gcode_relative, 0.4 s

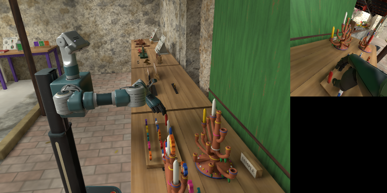R 529 123 127, 42 7 -90, 45 -88 14, 30, tips 15 24 124, 24 69 126, 6 69 126, -10 40 66, -21 39 60. Base. Camera 525 -1064 759, -8 91 -40, 100 6 -6

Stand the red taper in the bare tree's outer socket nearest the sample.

G91 G1 X17.2 Y1.8 Z-33.7 A0.0 B0.1 C0.3 S23.2
M100 (thumb) -0.1 3.6 -0.5
M100 (index) -0.5 -3.1 -0.5
M100 (middle) 0.1 -2.0 -0.5
